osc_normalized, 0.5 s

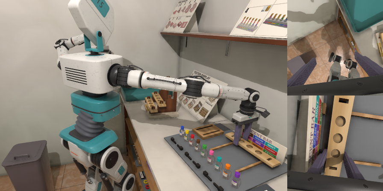R 346 -748 840, 0 0 -100, -84 55 0, 52. L 351 266 1116, 0 0 -100, 50 -86 0, 128. Base. Camera -590 -781 1407, 77 53 -36, 57 -82 -1

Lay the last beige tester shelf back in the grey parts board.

[0.036, 0.347, 0.488, 0.009, 0.005, -0.022, 0.35, 0.000, 0.000, 0.000, 0.000, 0.000, 0.000, -1.00, 0.000, 0.000, 0.000]
